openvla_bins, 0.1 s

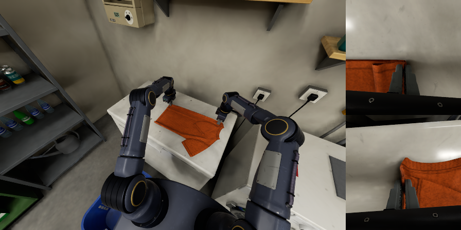R 324 51 835, 0 66 75, -53 64 -56, 6. L -17 -91 958, 8 55 83, 52 -74 44, 3. Base. Head 20 49. Camera 687, 0 -66 -75

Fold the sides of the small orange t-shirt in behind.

129 127 129 127 128 128 48 129 127 129 129 129 127 52 128 128 128 128 128
